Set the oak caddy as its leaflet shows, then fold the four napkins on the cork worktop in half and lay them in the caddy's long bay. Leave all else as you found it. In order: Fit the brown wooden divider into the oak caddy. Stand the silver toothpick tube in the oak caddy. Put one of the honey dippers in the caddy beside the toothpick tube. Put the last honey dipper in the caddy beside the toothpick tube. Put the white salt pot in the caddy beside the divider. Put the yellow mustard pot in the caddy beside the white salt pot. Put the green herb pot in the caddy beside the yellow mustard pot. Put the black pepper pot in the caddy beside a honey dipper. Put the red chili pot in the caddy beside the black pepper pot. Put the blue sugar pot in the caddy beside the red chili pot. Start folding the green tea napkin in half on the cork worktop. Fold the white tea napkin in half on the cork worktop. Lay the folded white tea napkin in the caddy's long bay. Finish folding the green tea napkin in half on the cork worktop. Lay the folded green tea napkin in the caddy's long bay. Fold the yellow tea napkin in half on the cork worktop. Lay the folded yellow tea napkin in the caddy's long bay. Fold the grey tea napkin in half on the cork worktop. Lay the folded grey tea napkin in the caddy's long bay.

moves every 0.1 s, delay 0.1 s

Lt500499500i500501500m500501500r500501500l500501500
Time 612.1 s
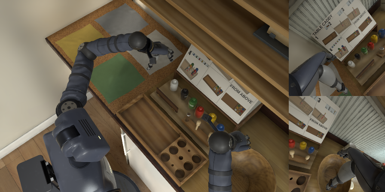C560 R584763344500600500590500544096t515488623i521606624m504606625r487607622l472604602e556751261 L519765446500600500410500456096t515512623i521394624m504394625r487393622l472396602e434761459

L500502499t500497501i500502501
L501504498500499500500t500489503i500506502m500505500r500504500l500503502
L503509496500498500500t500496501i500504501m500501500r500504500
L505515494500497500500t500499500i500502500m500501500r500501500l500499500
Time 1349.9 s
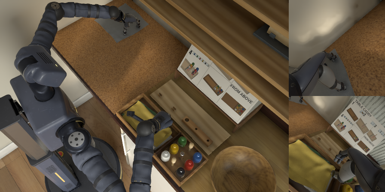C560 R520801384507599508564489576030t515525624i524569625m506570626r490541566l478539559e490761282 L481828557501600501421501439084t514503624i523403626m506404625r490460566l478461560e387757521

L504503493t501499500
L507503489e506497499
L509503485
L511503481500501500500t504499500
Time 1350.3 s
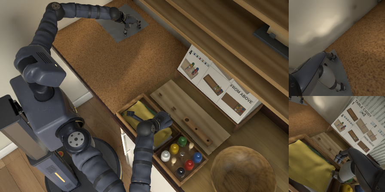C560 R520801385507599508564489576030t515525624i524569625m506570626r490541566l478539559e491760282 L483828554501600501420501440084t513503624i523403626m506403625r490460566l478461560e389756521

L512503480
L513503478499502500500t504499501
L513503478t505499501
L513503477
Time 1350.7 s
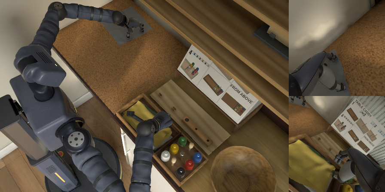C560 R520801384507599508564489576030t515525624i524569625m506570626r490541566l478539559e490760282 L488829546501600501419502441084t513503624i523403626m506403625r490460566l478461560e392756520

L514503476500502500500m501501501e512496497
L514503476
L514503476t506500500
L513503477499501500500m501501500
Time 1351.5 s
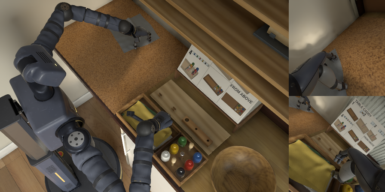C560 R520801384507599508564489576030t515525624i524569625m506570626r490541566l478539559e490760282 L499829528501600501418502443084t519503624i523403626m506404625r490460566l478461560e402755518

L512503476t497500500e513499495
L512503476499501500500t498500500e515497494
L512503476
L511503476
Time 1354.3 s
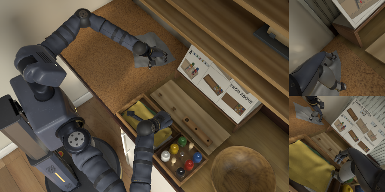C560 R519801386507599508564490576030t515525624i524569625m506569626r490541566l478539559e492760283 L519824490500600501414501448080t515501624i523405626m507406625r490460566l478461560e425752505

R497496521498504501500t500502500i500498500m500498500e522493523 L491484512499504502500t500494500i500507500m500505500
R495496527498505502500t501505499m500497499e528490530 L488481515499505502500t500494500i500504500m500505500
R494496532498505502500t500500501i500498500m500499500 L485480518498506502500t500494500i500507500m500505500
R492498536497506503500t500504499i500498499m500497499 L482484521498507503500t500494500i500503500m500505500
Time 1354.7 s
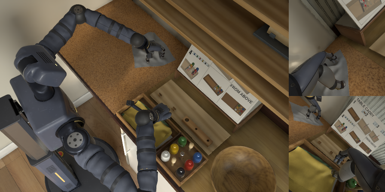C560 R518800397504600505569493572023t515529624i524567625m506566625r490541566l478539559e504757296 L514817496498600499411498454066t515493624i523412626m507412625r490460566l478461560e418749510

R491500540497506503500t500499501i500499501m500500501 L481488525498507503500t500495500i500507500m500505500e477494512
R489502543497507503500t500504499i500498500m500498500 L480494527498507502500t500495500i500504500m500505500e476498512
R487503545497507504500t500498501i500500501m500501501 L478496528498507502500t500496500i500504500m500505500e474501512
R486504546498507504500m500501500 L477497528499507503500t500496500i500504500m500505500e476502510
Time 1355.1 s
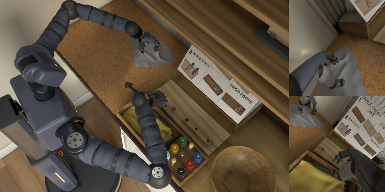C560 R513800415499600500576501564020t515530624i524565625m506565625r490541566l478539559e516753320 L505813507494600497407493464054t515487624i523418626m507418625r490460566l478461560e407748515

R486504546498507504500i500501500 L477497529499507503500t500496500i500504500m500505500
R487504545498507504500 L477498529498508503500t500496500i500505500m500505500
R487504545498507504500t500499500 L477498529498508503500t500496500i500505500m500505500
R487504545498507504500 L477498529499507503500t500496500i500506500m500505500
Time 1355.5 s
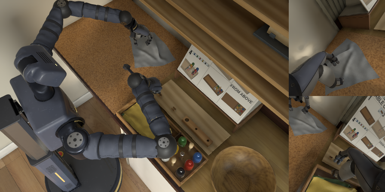C560 R507802434493600497583508556024t515528625i524566625m506566625r490541566l478539559e520752346 L495812520489599495404488475044t515483624i523424626m507425625r490460566l478461560e397750519

R487504545498507504500 L478498528499507503500i500506499m500505500
R487504545498507504500 L478498527499507503500t500496500i500506500m500505500e485501503
R487505544499507504500 L479499525499507502500i500505500m500505500
R487507541500506503500 L483500522500506502500t500496500
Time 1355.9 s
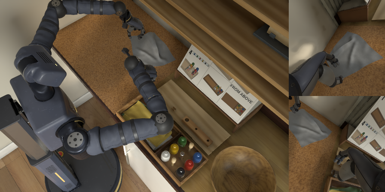C560 R501804454486599495587515546024t515527624i524566625m506566625r490541566l478539559e516752369 L485811531485599495402485486033t515479624i523431626m507431625r490460566l478461560e390751520

R487508539500506502500 L486502518500505502500t500496500
R487510536500505501500 L490504513500504501500t500496500
R488511533500504500500 L493507509t500499500i500502500m500501500
R488512532500504499500 L495507508500501500500t500493499i500505499m500504499r500500498l501500499
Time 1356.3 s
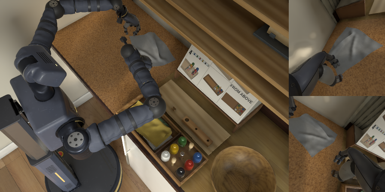C560 R495808469483598495590517540024t515527624i524566625m506566625r490541566l478539559e510754386 L480813538484599496402483491027t515475624i523433626m507433625r490460566l478461560e388753521

R488512532501505499500 L496508507500502500500t500499500i500501500m500501500r499500500l501500500
R487513532501504500500 L496508506i500498500m500499500
R488513531501504500500 L496508506500501500500r500500501
R489513527500504500500 L496508506500501500500
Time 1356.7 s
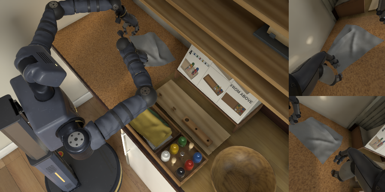C560 R490814483483599496593517534024t515527624i524566625m506566625r490541566l478539559e500758399 L479817541483599496402483493025t515473624i523433625m507434625r490460566l479461560e387756521

R491512523500503500500 L496509504
R494513517501502500500 L498509502500501500500
R496513511501502499500e490513510 L499509501e500503500
R498512506e493515506 L500509500e502501500
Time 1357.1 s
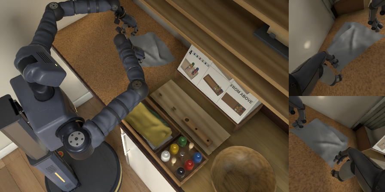C560 R487819491483598497594517530024t515527624i524566625m506566625r490541566l478539559e494760406 L478820542483599496402483495026t515474624i523433625m507433625r490460566l479461560e387757521

R498511503500501500500e496513502 L500508500
R499508502e497507502 L500506500
R499505502e498504501 L500504500
Re499503500
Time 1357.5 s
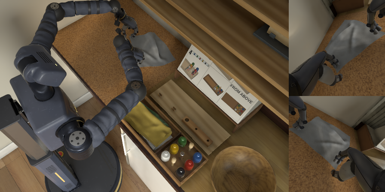C560 R486823492483599497594517529024t515527624i524566625m506566625r490541566l478539559e492765408 L478823542483599496402483495026t515474624i523433625m507433625r490460566l479461560e387758521

hold
hold
hold
R500501500 L500501499
R500502500 L501502499
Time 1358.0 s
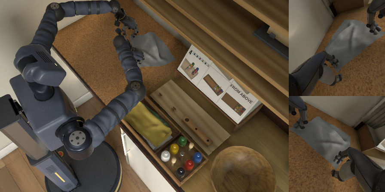C560 R486823493483599497594517529024t515527624i524566625m506566625r490541566l478539559e491766408 L478824542483599496402483495026t515474624i523433625m507433625r490460566l479461560e387758521

R500503500 L501503499
R500505499 L501505499
R500507499 L501506499
R500507499 L502507499
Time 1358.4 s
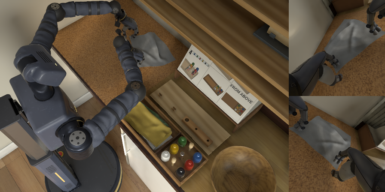C560 R486825493483599497594517529024t515527624i524566625m506566625r490541566l478539559e491767408 L478826542483599496402483495026t515474624i523433625m507433625r490460566l479461560e388759521

R500506499 L501506499
R501505498 L500505498500499500500
R502504496500498500500 L497503494500497500500
R502502493500496500500 L495502490500496501500
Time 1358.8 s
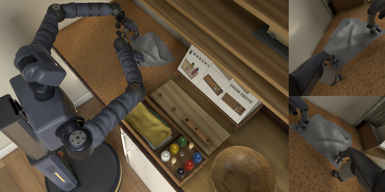C560 R487828492483599497594517530024t515527624i524566625m506566625r490541566l478539559e492768407 L478828541484599496402483494025t515474624i523433625m507433625r490460566l479461560e388759521

R503501490500494500500 L492502487500495501500i501500500
R504501488500494500500i500501500 L491503486500494500500
R505501487500494500500m500501500 L491503484500493500500
R504501487500493500500 L490502483500493501500
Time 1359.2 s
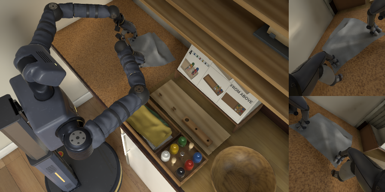C560 R488828488484599496591516537024t515527624i524566625m506566625r490541566l478539559e497768402 L476828536485599495402484485026t515474624i524433625m507433625r490460566l479461560e383758522

R505501486500493500500 L490502482500493501500i501500501m499500501
R505501485499493501500 L491502481499494501500
R505501485499493501500 L491502481499494501500
R504501485500493500500 L491503480500493501500
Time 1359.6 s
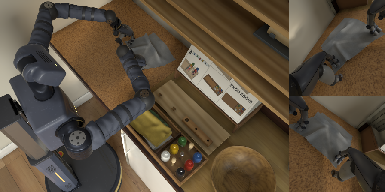C560 R489828483484599495587516546025t515527624i524567625m506567625r490541566l478539559e501768397 L472828530485599494404484477026t515474624i524433626m506433626r490460566l479461560e379757522

R504501485500493500500m501500501 L490503479500493501500
R504501484499493500500 L490503479499493501500m501500500e493497500
R503501485499494500500 L490503479499493501500e494497500
R502501486500494500500 L489503480500494501500e495497499
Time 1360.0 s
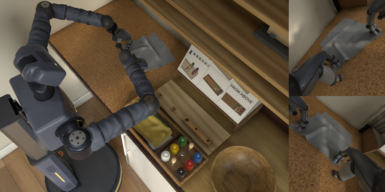C560 R491828477485599493582516555025t515527624i524567625m507567625r490541566l478539559e506767391 L469828522486599492407484467026t515474624i524433626m506433626r490460566l479461560e375756522

R500501487500493501500 L488503480500494502500i500500499
R499501487499494501500m499501500 L488503480499494502500
R499501487499494500500 L488503480499494501500i500502499
R499501487499494500500m499500500 L487502481499493501500
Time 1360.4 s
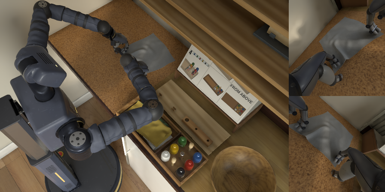C560 R491828472486599492577516562025t515527624i524567625m507567626r490541566l478539559e510768385 L465828514486599491411484458026t515474624i524432625m507433626r490460566l479461560e372755522

R498501487500494501500 L487502481500493501500i499501500
R497501488500494501500i500499500 L488503481500494501500
R496501488499495500500 L488502482499496501500
R494501488499496500500 L486502484499497501500
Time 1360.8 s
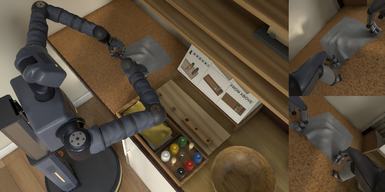C560 R490828466487599491570516569026t515527624i524568625m506568625r490541566l478539559e513767380 L460828506488599490415484450026t515474624i523433625m507432625r490460566l479461560e370755521

R491502488m499499500 L485502486
R489502489 L486503486499498501500m499502499
R488502488500499501500i499498500m500499500 L486503487
R487502488 L485502487500499501500
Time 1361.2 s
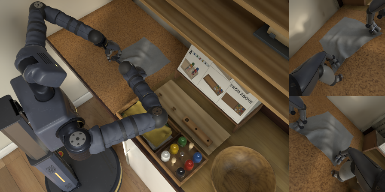C560 R487828461487599490568516572025t515527624i524568626m505567625r490541566l478539559e514767376 L454828500488599489417484447026t515474624i523433625m506432625r490460566l479461560e366756521

R487502488499499500500i500497500 L485502487500499501500i501500500e494499499
R487502488499499500500 L486502487
R488501490499499501500i500496499 L487501488499499501500m501499500
R490499491499499501500i500496499 L489499490i500502500m501499501
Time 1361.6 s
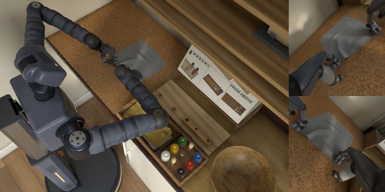C560 R482828457488599490567516573025t515527624i524568626m506566625r490541566l478539559e515767375 L450828495488599489418484446026t515474624i524432625m506434625r490460566l479461560e363756521

R493495494 L492496493
R496491497i500499500 L495492496i499502500
R498490498i500502500 L498490498
R500491499 L499490499i500499500
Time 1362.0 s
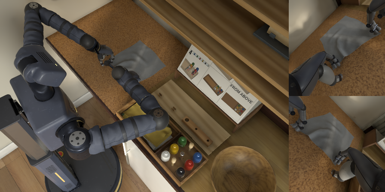C560 R479826454487599489566517573023t515527624i524564625m506566625r490541566l478539559e515766374 L446826492487599488418483445026t515474624i524434625m507433626r490460566l479461560e361756520

R500493500 L500492500i500499500
R500495501 L501495500
hold
R500499500
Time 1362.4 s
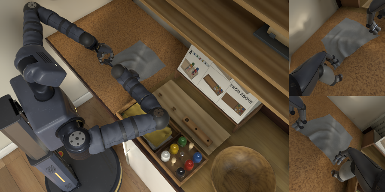C560 R479823454487599489566517573024t515527624i524566625m506566625r490541566l478539559e515764374 L446823492487598488418483445026t515474624i524433625m507433626r490460566l479461560e360755520

hold
hold
R500501501500499500500 L500501501
R500502502 L501502502
R499503504500499500500 L502503504500501500500
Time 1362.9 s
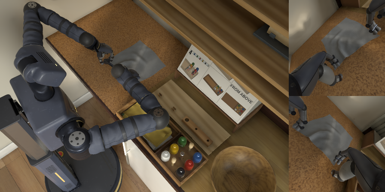C560 R479823454487599489566517574024t515527624i524566625m506566625r490541566l478539559e515764374 L446823492487598488418483445026t515474624i523433625m507433626r490460566l479461560e360756520

R499504506 L504504506500502500500
R499505507501498500500 L504506507500503500500
R500506506 L504507507500503500500
R500506504500499500500 L503506505
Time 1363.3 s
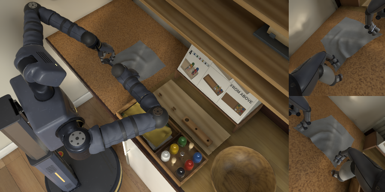C560 R479825457487599489564516575024t515527624i524566625m506566625r490541566l478539559e514765376 L447825495487598489416483448026t515474624i523433625m507433626r490460566l479461560e361756520

R500506503 L502505503500501499500
R500506502 L501505501
R500505500 L500505500
R500503499 L500503500
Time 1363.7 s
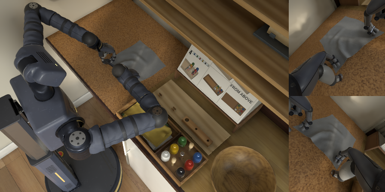C560 R479827458487599489564517575024t515527624i524566625m506566625r490541566l478539559e514766377 L448827496487599489416483449026t515474624i523433625m507433626r490460566l479461560e361757520

R501502498 L499502500
R501501497 L498502500
R502501496 L497502501
R502501495m500501500 L497502501499500501500
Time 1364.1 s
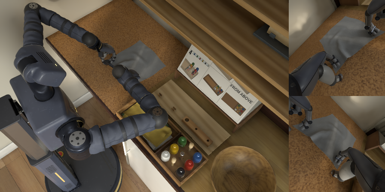C560 R479828457487599489564516575024t515527624i524566625m506566625r490541566l478539559e514767376 L448828496488599489415484449026t515474624i523433625m507433625r490460566l479461560e360757520

R502500496 L496501501m499500500
R501498497 L497499501
R501494498 L498496501
R501490500 L500491500
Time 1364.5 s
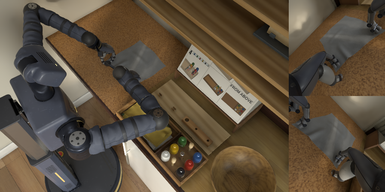C560 R480827456487599489564517575025t515527624i524566625m506567625r490541566l478539559e515766374 L447827497487598488416483449026t515474624i523433625m506433625r490460566l479461560e359757520

R502489502t500499500i500502500m500501500 L501488501t500501500i500499500m500499500
R505490505501500500500 L506489504501500499500
R510492509502501499500t500497500i500503500m500503500 L512492508502500498500t500503500i500497500m500497500e507494501
R517495513503502497500t500497500 L519495512502500497500t500502500i500498500e512494502
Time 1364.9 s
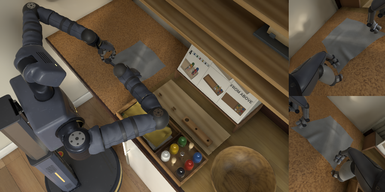C560 R482823458488599491564515575028t515526624i524568625m506568625r490541566l478539559e515764374 L450823498488599490415485449028t515475624i524431625m506432625r490460566l479461560e360755520

R522497517504503496500t500496500i500503500m500504500 L523497516502499496500t500504500i500496500m500496500e514496502
R524499519504503496500t500497500i500503500 L526499518503500495500
R525500520504503496500t500496500i500504500m500503500 L527500519504500495500t500504500i500496500m500496500
R525500520504504496500i500503500m500503500 L527500519504500495500
